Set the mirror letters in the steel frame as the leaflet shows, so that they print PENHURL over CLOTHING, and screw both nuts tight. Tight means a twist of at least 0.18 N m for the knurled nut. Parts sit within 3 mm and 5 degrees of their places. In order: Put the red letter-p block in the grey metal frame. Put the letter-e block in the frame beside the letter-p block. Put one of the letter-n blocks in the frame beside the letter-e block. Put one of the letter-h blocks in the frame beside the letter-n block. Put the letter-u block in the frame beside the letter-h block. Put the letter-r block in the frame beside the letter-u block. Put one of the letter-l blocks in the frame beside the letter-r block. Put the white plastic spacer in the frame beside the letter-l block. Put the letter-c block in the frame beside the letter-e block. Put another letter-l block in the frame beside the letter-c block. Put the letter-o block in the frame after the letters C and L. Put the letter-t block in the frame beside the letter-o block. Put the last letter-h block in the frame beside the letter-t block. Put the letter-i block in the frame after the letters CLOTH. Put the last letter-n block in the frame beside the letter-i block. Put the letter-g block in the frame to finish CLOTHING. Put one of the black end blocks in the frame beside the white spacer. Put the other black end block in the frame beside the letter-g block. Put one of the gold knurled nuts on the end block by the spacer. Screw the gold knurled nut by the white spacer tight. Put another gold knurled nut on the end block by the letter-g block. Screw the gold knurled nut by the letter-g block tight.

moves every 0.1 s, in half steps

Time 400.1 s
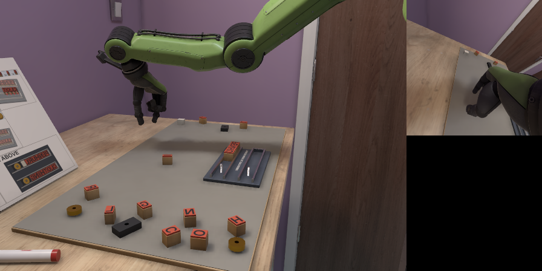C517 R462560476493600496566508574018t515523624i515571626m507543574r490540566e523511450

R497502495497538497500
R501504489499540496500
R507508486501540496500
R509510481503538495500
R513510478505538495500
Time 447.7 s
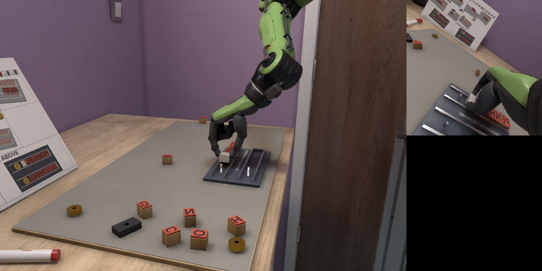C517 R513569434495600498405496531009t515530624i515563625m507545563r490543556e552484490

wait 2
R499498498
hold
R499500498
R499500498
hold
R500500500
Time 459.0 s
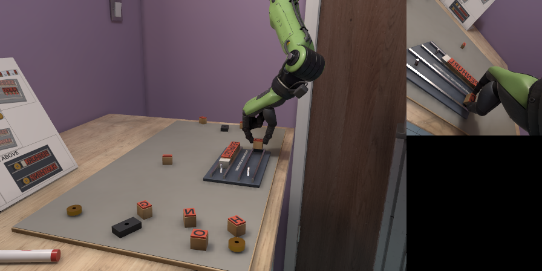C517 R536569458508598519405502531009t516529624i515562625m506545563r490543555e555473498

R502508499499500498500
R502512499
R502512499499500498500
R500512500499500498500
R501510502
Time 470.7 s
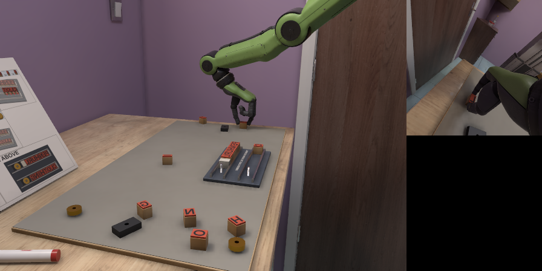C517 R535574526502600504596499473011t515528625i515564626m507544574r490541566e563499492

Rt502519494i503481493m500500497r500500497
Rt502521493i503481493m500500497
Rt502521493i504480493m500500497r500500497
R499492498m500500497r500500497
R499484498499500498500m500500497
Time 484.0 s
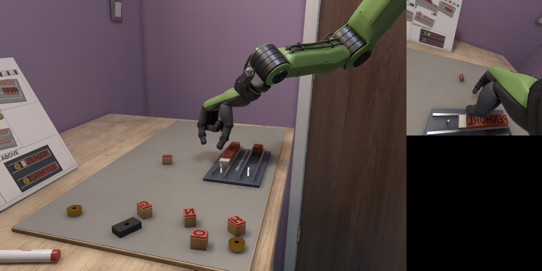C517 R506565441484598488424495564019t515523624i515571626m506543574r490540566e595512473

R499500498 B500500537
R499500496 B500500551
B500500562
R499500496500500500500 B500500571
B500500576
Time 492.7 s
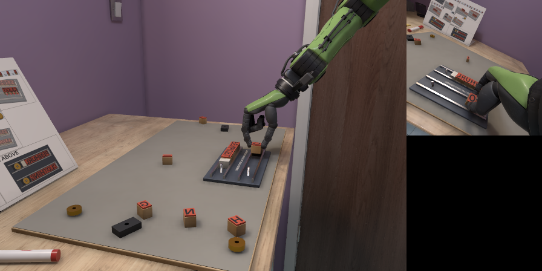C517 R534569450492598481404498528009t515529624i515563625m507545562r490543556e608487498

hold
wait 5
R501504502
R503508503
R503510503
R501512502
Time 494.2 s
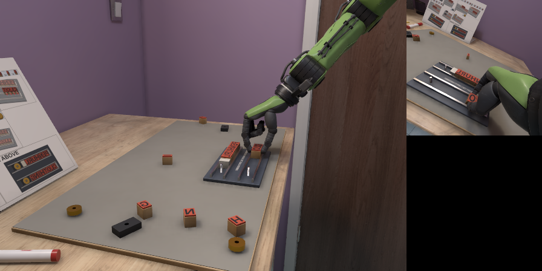C517 R534573451493598481404498528009t515529624i515563625m507545562r490543556e610490497

R503500503
hold
R501500502
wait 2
Rt500510497i502490497
Rt499500500i500499500
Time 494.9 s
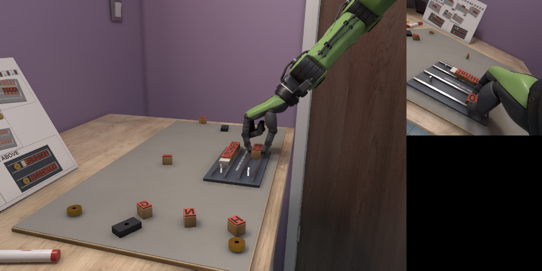C517 R534573451493598482404498528010t516529624i516563625m507545562r490543556e610490497

R501500504t500498500i500501500
Rt500498500i500503500
Rt500497500i500504500
R499500498t500496500i500506500m500500502r500499502
Rm500499507r500498506
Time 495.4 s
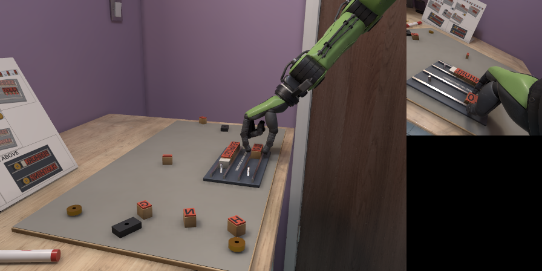C517 R534573452493598482404498528017t516524624i515569626m507545564r490542557e610490497

Rm500499509r500498508
Rm500499507r500498506
Rm499500505r500499504
R499492498t499500500
R499476496r500500502
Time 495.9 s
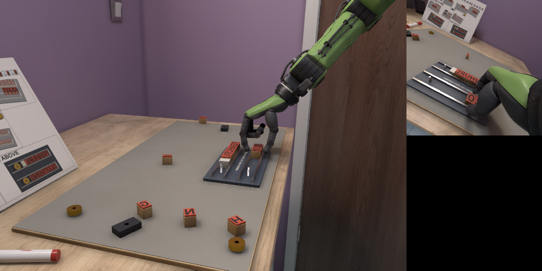C517 R534572452493598482404498528019t515523624i515571626m506543573r490540565e610490497

R485464498505500503500m500500501
R461460500512502507500
R435462503522502511500
R415466508528500511500
R407474515530500511500
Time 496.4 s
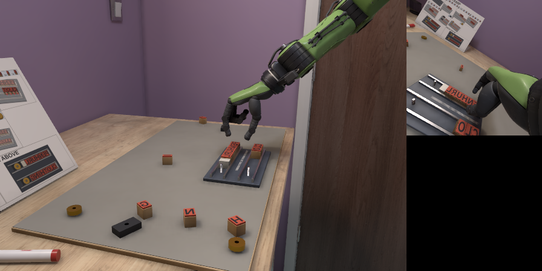C517 R522563453486599495405488528019t515523624i515571626m506543574r490540566e603491495

R402482522529500507500
R401490531528500503500
R403498540527498501500
R405500546526500497500
R406500552525502493500
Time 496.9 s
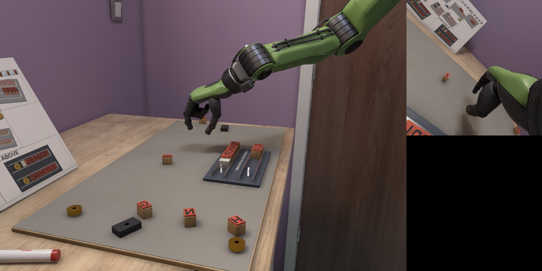C517 R495562463485597521405481523019t515523624i515571626m506543574r490540566e593504482

R413498552524506489500
R423498554521508484500
R435500552516510481500
R450506555511514480500
R468510550506514484500
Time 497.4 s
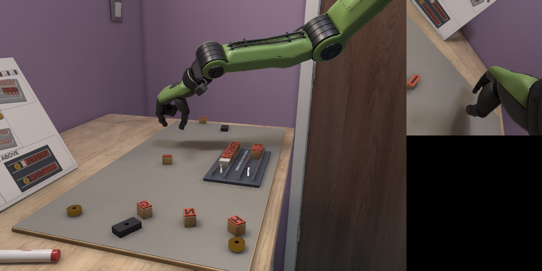C517 R479564476503594535405492529019t515523624i515571626m506543574r490540566e575506466

R482512542503512487500
R493510527502508491500
R499504513
hold
hold
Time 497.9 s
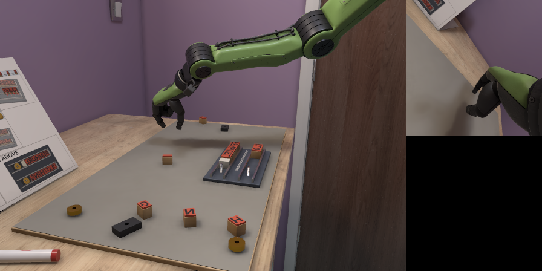C517 R477565481509593535406497534019t515523624i515571626m506543574r490540566e568504462

hold
hold
R500498500
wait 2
R500500500
hold
R500500500 B501500498
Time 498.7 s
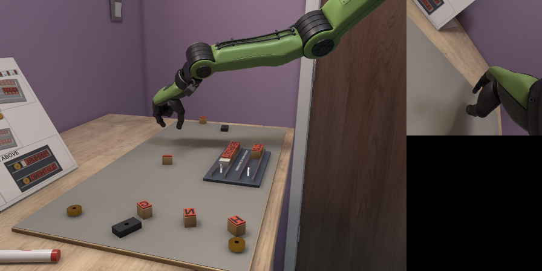C517 R477565481509593535406496534019t515523624i515571626m506543574r490540566e568504462

B508500490
B522500475
R498502501 B538499458
B550497443
R494506500 B558497434
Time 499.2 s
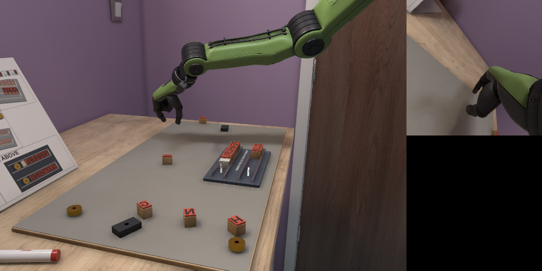C517 R476565497514593534411496546019t515523624i515571626m506543574r490540566e564504465

B560496434
B558497437
B550497444
B538498459
R502498499 B522499476
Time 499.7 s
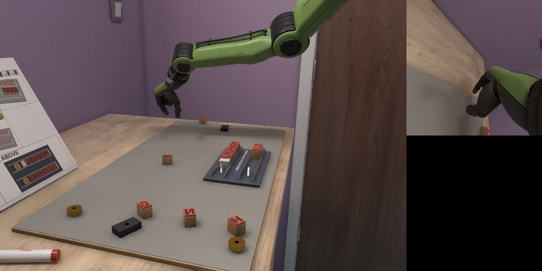C517 R475566520520593531422497562019t515523624i515571626m506543574r490540566e556504472

B508500489
R505494497 B500500483
R506494498 B498500465
R505498503 B499500448
B500500442
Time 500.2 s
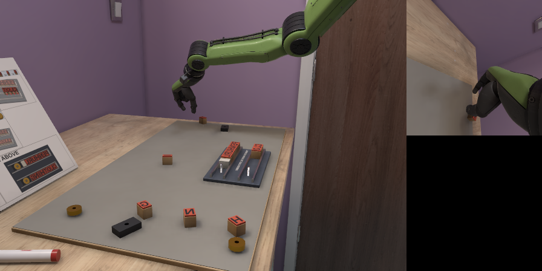C517 R491565534523593528429496571019t515523624i515571626m506543574r490540566e563504477

B501500448
B500500463
B500500483
R497498495
hold
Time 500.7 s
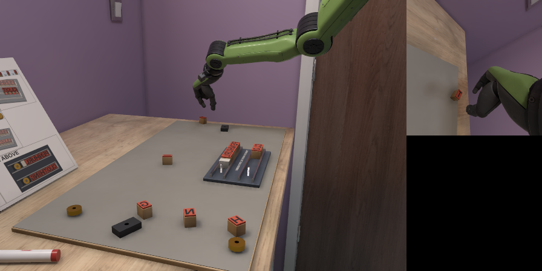C517 R505565544526593526436496577019t515523624i515571626m506543574r490540566e574504482

hold
hold
hold
hold
hold
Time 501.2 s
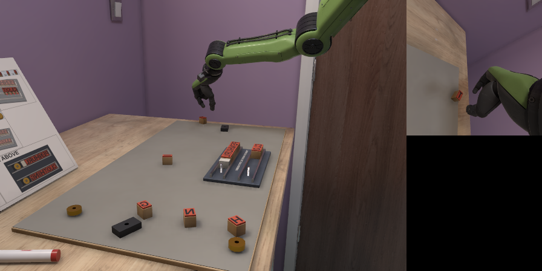C517 R504565544526593526436496577019t515523624i515571626m506543574r490540566e573504482

hold
R489512497496500501500
R482522494494498502500
R480528495494498502500
R485528498494498502500
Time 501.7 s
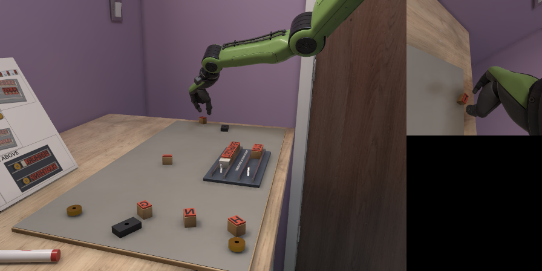C517 R501569543525594523435498576019t515523624i515571626m506543574r490540566e569504480

R491528498494500502500
R498526499t500504500i499496500
R500518500499500502500t500505500i499495500
R500512500t500505500i500494500
R500504500t500505500i500494500
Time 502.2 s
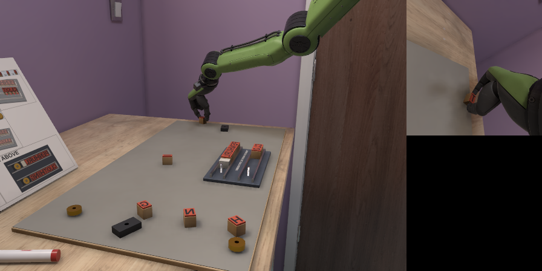C517 R500575543523595520435500576012t515528624i515566626m506543574r490540566e565504478

R500502500500500500500t500504500i501494500
Rt500500499i500498500
Rt501507498i501491497m500500499r500500499
Rt501515495i502484494m500500497r500500497
Rt502521494i503481493
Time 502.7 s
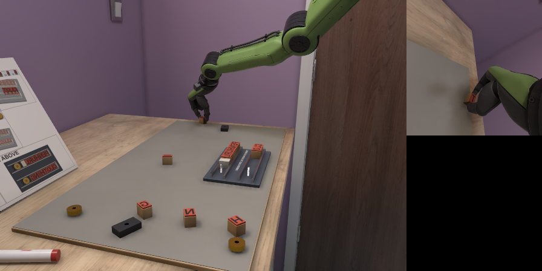C517 R500575543523595520435500576009t515529624i515562625m506543572r490540564e564504478

Rm500500497r500500497
Rm500500497r500500497
R499500498m500500497
R497500497m500500497r500500497
hold
Rm500500497r500501497
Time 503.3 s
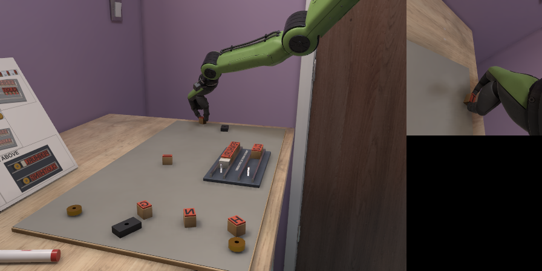C517 R500575543523595520435500576009t515529624i515563625m506544567r490540559e564504478

hold
Rm500500497r500501498
R500494500
R500486500502500499500m500501498r500501499
R502470499504502499500
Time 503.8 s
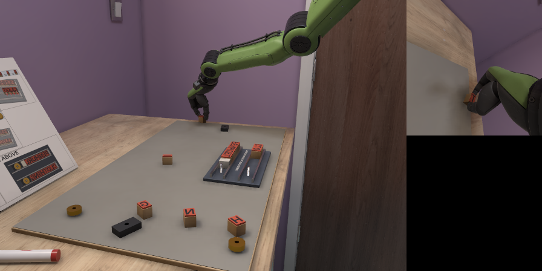C517 R500574543523595520435500576009t515529624i515563625m506544564r490541557e565504478

R504452499505502497500
R524446496507510496500r499501499
R553452490505522497500
R579466479505530497500
R593476469508532498500
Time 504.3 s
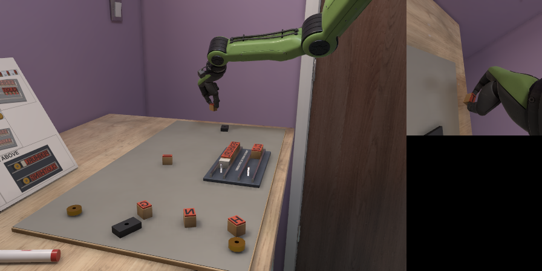C517 R512562540529593522448496585009t515529624i515563625m506545563r489543556e578505483

R598488455508528500500
R597500443507522502500
R592504432507514502500
R588506425504504499500
R582502418501494496500
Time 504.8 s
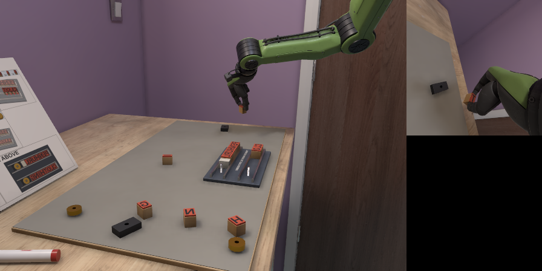C517 R536561524531592524458491590009t515529624i515563625m506545563r489543556e602503488

R579498415498490492500
R576500413496490493500
R577506415493494498500
R573512425489500505500
R562516438488504509500
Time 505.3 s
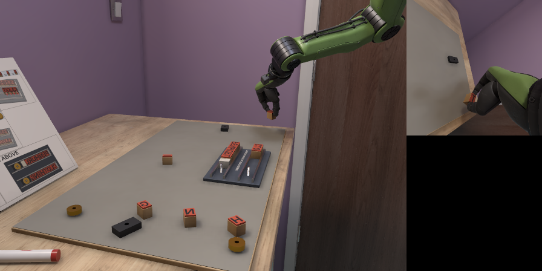C517 R555561504529593521453495588009t515529624i515563625m506545563r489543556e621495490

R543516460490504509500
R520510480
hold
Rt503520493
hold
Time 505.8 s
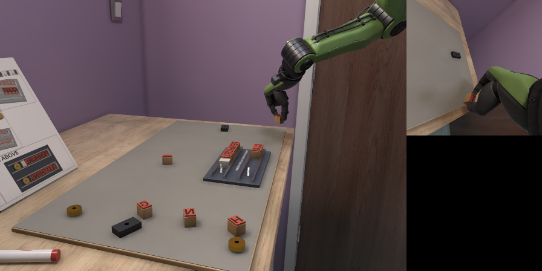C517 R559563500527595518455496589009t515530624i515563625m506545563r489543556e625493490

hold
hold
R502502499
hold
hold
hold
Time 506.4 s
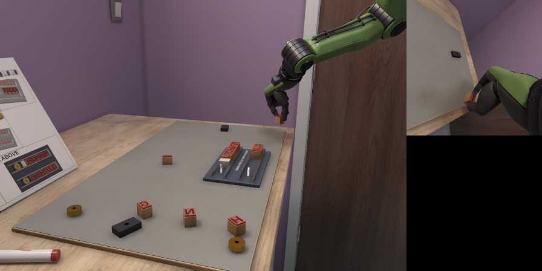C517 R559563500527595517455497589009t515530624i515563625m506545563r489543556e625493490

B499500503
B495500511
B490500524
R499498498 B485500537
R499498498 B480499548
